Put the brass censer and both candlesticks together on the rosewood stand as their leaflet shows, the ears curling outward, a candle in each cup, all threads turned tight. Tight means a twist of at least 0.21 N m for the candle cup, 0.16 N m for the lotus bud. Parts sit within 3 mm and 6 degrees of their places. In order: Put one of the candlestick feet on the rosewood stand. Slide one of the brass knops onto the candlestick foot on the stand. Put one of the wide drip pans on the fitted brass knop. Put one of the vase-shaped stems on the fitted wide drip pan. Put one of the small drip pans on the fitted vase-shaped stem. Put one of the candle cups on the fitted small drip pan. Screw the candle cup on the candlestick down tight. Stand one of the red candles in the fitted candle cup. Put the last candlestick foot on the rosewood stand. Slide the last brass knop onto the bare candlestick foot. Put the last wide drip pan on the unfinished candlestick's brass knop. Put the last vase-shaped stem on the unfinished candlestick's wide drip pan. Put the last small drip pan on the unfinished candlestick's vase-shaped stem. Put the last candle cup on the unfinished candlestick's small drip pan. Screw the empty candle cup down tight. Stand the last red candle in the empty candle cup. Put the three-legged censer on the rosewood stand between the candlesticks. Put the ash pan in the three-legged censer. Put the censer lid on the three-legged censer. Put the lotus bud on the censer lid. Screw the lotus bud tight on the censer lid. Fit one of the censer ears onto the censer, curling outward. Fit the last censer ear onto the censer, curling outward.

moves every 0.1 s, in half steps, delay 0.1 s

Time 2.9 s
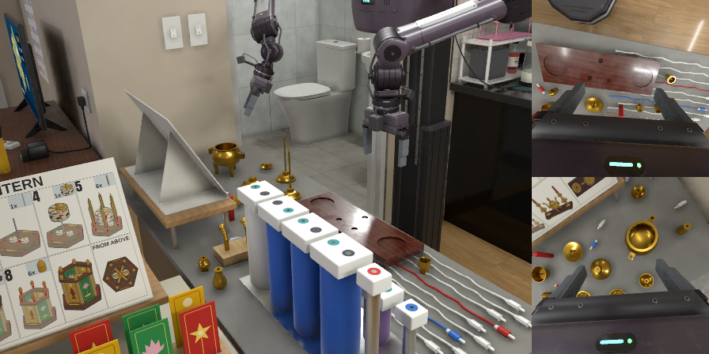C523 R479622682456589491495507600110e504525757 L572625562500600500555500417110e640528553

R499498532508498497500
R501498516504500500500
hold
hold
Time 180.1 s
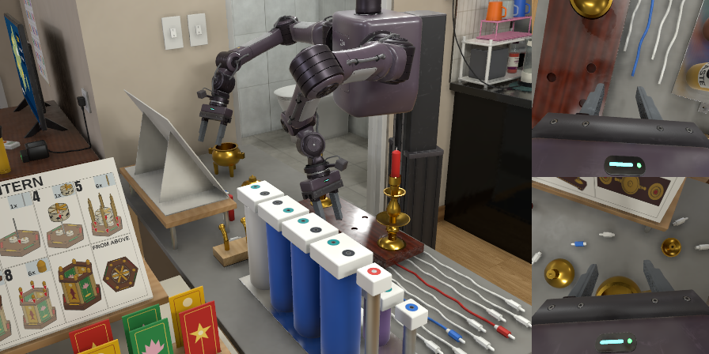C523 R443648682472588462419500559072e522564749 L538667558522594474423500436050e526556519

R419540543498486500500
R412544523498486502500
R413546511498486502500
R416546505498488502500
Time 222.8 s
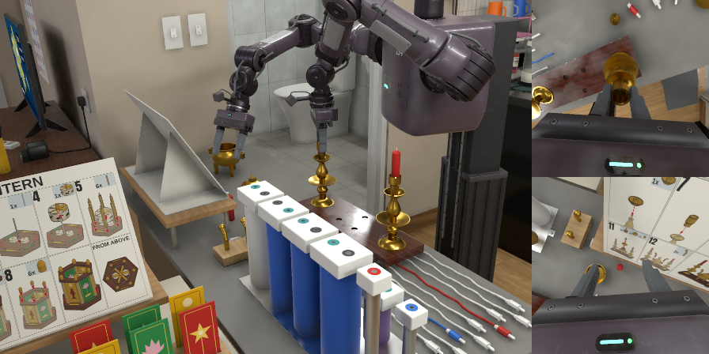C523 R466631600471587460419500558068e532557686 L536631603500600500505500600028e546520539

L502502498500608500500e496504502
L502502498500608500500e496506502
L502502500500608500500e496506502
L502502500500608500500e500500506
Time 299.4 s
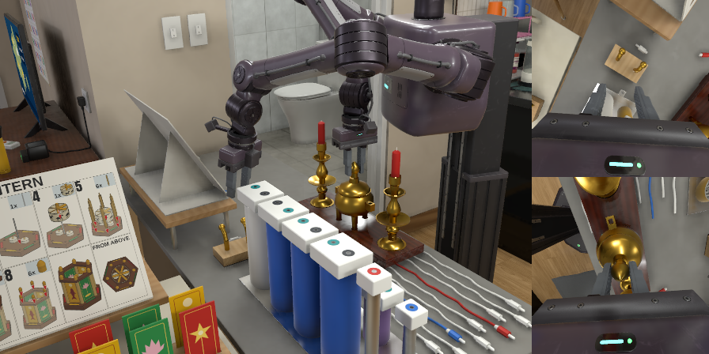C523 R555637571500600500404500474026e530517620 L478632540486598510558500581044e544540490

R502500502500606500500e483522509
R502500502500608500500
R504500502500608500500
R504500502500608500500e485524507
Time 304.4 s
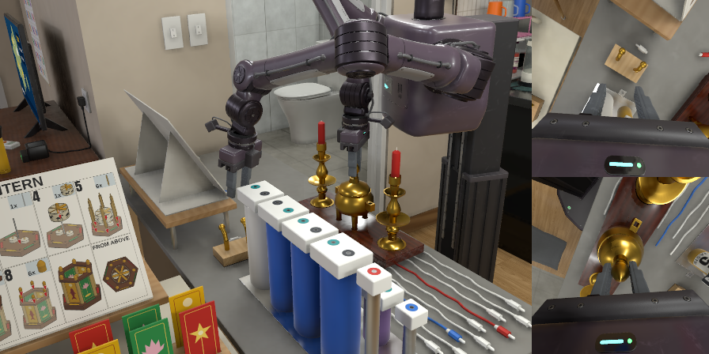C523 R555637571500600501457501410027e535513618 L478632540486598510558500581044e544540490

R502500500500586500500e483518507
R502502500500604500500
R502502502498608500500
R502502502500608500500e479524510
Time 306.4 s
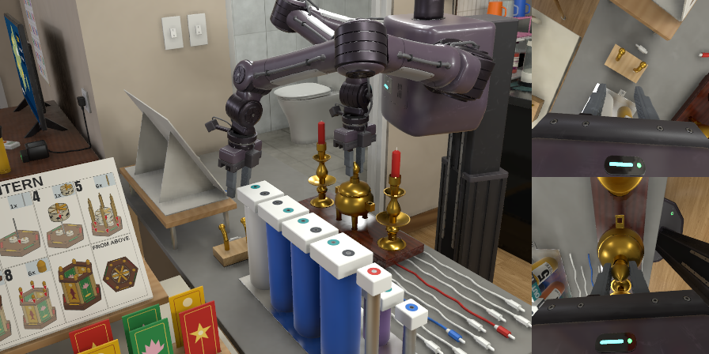C523 R555637571500600500587500548027e518536626 L478633540486598510558500581044e544540490

R502502500500608500510e490524505
R502502500500608500500
R500502500500600500500
R500502500500560500500
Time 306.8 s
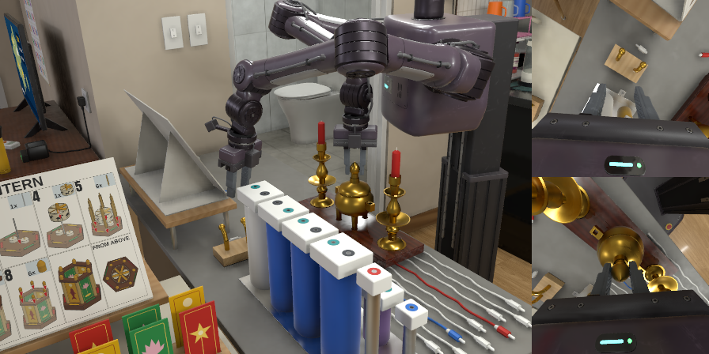C523 R555637571500600500595500469033e517541626 L478632540486598510558500581044e544540490

R502500502500520500500
hold
hold
hold
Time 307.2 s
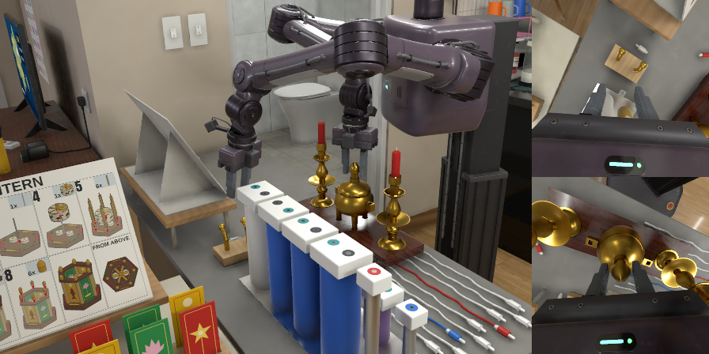C523 R555638571500600500583500445037e516543627 L478633540486598510558500581044e544540490

hold
R502498500500456500500e502484504
R502496500500410500500
R502498502500394500500
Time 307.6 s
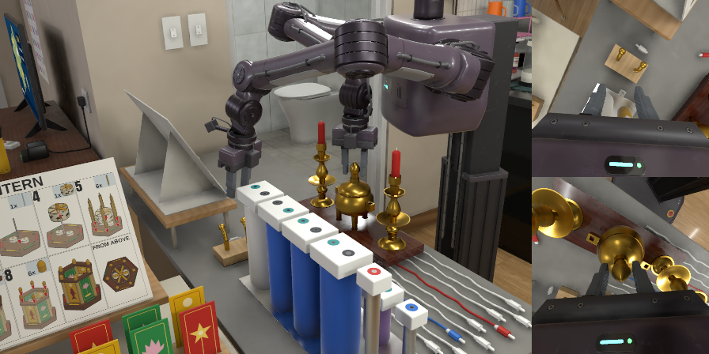C523 R555638571500600500594500465037e516542627 L477633540486598510558500581044e544540490

R502498502500394500500e506478502
R502498502500394500500
R502498502500394500500
R502500500500394500500e508478499
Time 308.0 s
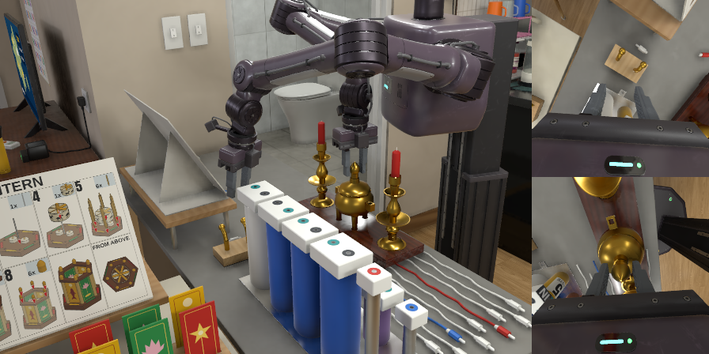C523 R555637571500600500590500544037e518537626 L478632540486598510558500581044e544540490

R502500500500394500500
R502498502500394500500
R502498502500392500500e510476499
R502500502498394500500
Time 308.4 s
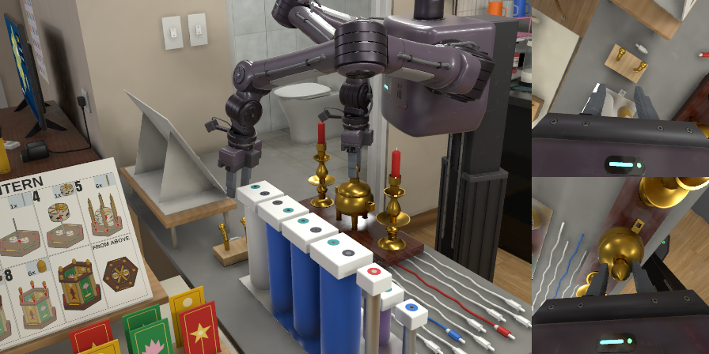C523 R555637571500600500530499595037e520533625 L478632540486598510558500581044e544540490

R502500502500394500500e512476497
R502498502500394500500
R502498502500394500500
R502500502500394500500e514476495
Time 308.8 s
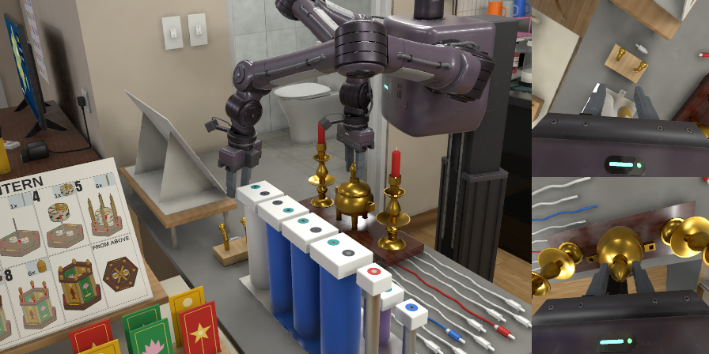C523 R555637571500600500451500587037e523527624 L478632540486598510558500581044e544540490

R502500500500394500500
R502498500500394500500
R502498502500394500500e516476497
R502500504500394500500
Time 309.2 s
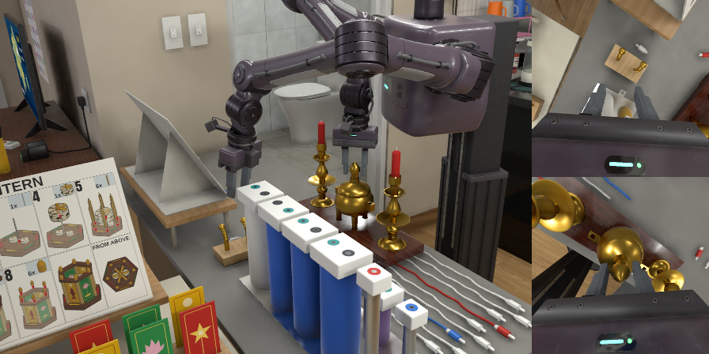C523 R555637571500600500403500525037e526522622 L478632540486598510558500581044e544540490

R502500502500394500500
R502498500500392500500e518478495
R500498502500394500463
R502498502500394500500e520478494
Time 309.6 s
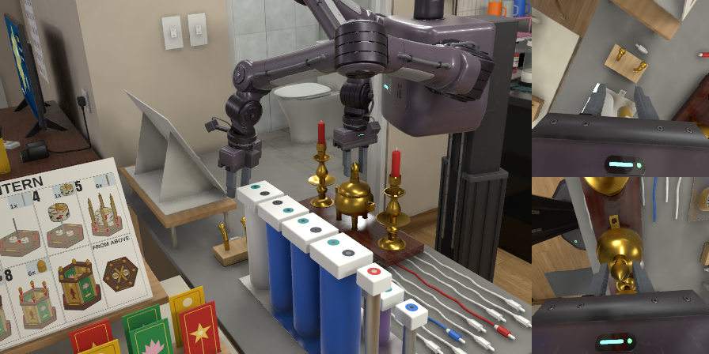C523 R555638571500600500416500446037e531517620 L478633540486598510558500581044e544540490

R502498502500402498500
R502500502500438500500
R500500502500486500500
R502500500500542500500
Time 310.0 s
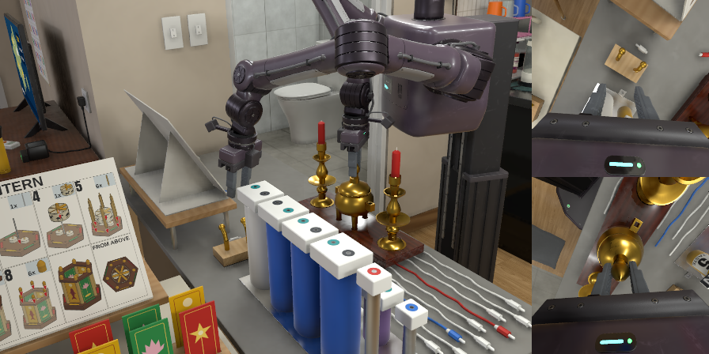C523 R555637571500600500458500409026e534513619 L478632540486598510558500581044e544540490

R502500500500586500500e482516505
R500502502500604500500
R500502502500608500500
R502502502500608500500e479524512
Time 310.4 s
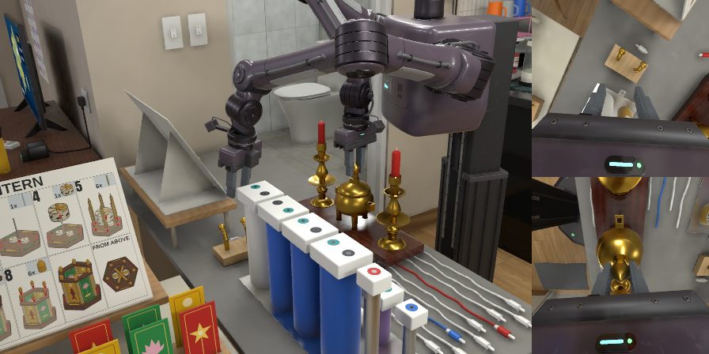C523 R555637571500600500413500452026e531516619 L478632540486598510558500581044e544540490

R502502502500606500500
R502502502498606500500
R502502502498608500500
R502502502500608500500e483524507
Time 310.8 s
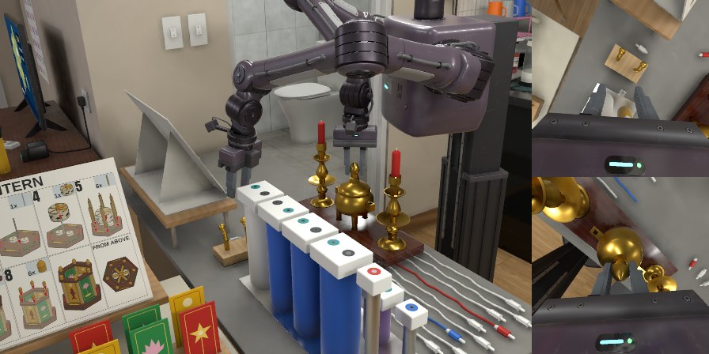C523 R555637571500600500405500530026e527521622 L478633540486598510558500581044e544540490

R502502502500606500500
R502502502500606500500
R502502502500608500500e485524507
R502502502500608500500
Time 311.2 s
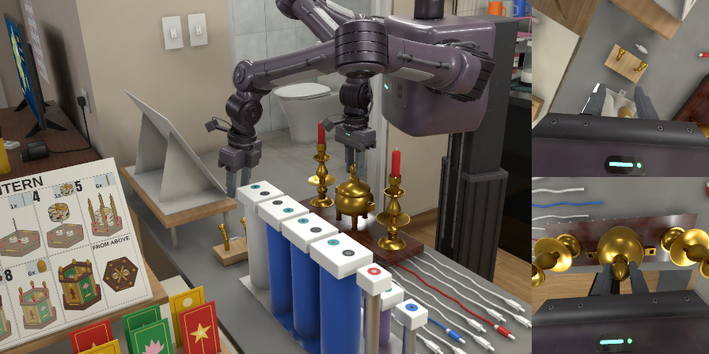C523 R555638571500600500456500590026e523527623 L478632540486598510558500581044e544540490

R502502502500606500500
R502502502500606500500
R502502502500608500500e487524509
R502502502500608500500
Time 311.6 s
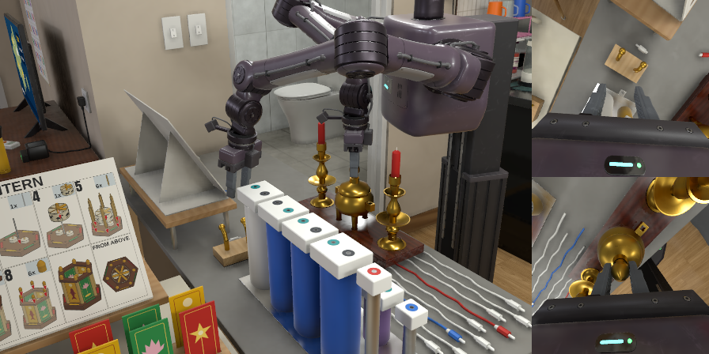C523 R555638571500600500535500594026e520532625 L477633540486598510558500581044e544540490

R502502502500606500500
R502502502500606500500e491524507
R502502502500606500500
R502502502500608500500
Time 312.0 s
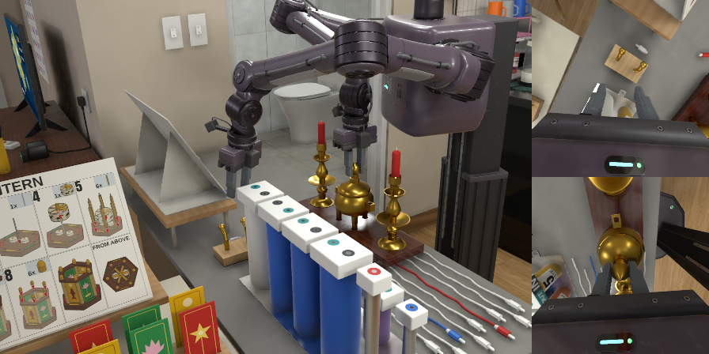C523 R555638571500600500592500539026e518537626 L478633540486598510558500581044e544540490

R502502502500608500511e491522507
R502504504500606500500
R502504502500600500500e496510504
R502502502500562500500
